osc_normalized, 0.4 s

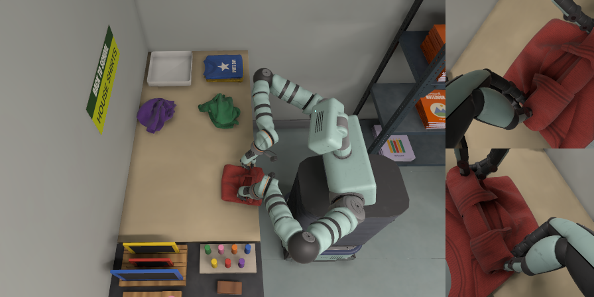R 470 -43 849, -14 0 -99, 96 26 -14, 1, tips 14 29 106, 17 43 106, 7 42 107. L 485 102 850, -13 0 -99, -96 26 13, 0, tips 15 -36 103, 19 -48 105, 4 -46 104. Base. Camera 572 628 2129, 1 -52 -86, -100 0 -1

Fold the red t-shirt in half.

[-0.005, -0.001, -0.005, 0.000, 0.000, 0.000, 1.00, 0.000, 0.000, 0.000, 0.000, 0.000, 0.000, 0.000, 0.000, 0.000, -0.006, 0.000, -0.006, 0.000, 0.000, 0.000, 1.00, 0.000, 0.000, 0.000, 0.000, 0.000, 0.000, 0.000, 0.000, 0.000, 0.000, 0.000, 0.000]
